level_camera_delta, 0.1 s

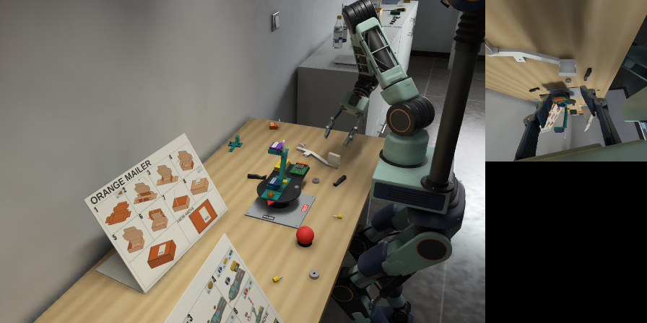R 329 742 1433, -52 63 -58, 83 20 -52, 68. Base. Camera 865, -2 50 86, 100 4 0

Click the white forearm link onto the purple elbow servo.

R512537509481512495500 B500500500
